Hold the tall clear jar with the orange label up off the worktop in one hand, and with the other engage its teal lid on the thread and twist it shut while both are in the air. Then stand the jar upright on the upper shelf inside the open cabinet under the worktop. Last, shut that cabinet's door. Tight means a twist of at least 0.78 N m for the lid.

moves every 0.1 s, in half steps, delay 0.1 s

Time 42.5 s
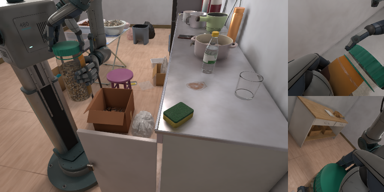C537 R435552384493600496401493485079t515502623i521596621m504594623r488589620l472588605e381489381 L433571382432494427427500569082t514507622i520405622m504414624r487412620l472398598e441496457

R500510502
R500510500
R500510500
R500498500 L500498500
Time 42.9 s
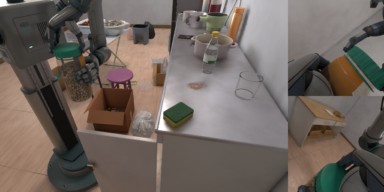C537 R435554384494600496401493485079t515502623i521596621m504594623r488589620l472588605e381489380 L433571382432494427427500569082t512507622i520405622m503414624r487411620l472398598e441497457

hold
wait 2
L498498500
hold
R498500500500508500500
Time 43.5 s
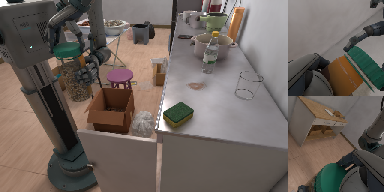C537 R435553384494600496401493485079t515502623i521596621m504594623r488589620l472588605e381489381 L433571382432494427427500568082t513507622i520405622m504414624r487411620l472398598e441497457

R498502502500524500500
R498502502498544500500 Lt505454497i500519502m501518497r500505500
R496500499498562500500
R496500501498576500500
